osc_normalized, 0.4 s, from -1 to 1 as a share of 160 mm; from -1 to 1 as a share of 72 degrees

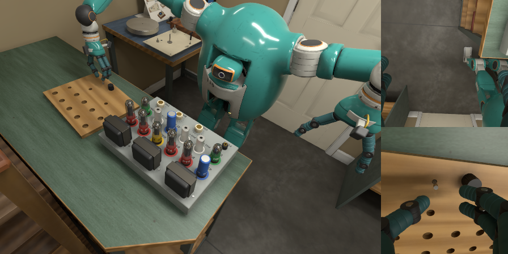R 383 -460 70, 9 20 -98, -10 98 19, 35, tips 0 -27 145, 12 25 146, -12 25 147. L 342 401 273, 0 0 -100, 0 -100 0, 126, tips 0 75 145, 12 -74 147, -12 -74 147. Base. Camera 824 298 650, -59 -35 -73, -61 79 11

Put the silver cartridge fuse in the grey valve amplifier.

[0.009, -0.036, -0.018, 0.002, 0.000, 0.000, 0.45, 0.000, 0.000, 0.000, 0.000, 0.000, 0.000, 0.000, 0.000, 0.000, 0.000, 0.000, 0.000, 0.000, 0.000, 0.000, -1.00, 0.000, 0.000, 0.000, 0.000, 0.000, 0.000, 0.000, 0.000, 0.000, 0.000, 0.000, 0.000]
